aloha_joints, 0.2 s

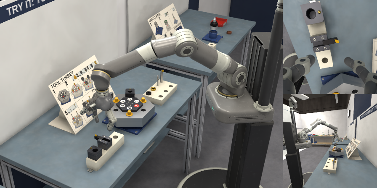R joints -27 48 -28 75 1 73 26, 718 106 972, 2 -3 -100, 65 -76 3, 68, tips 0 -47 176, 30 125 157, 0 44 178, -30 125 157. Torso joints 773. Base. Camera 699 1713 2133, -9 -84 -53, -99 10 1
[-0.466, 0.831, -0.488, 1.303, 0.014, 1.273, 0.455, 0.44, 0.000, -0.047, 0.176, 0.030, 0.125, 0.157, 0.000, 0.044, 0.178, -0.030, 0.125, 0.157, 0.773, 0.000, 0.000, 0.000]

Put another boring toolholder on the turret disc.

[-0.477, 0.915, -0.450, 1.148, -0.022, 1.343, 0.419, 0.45, 0.000, -0.046, 0.176, 0.030, 0.125, 0.157, 0.000, 0.044, 0.178, -0.030, 0.124, 0.157, 0.773, 0.000, 0.000, 0.000]
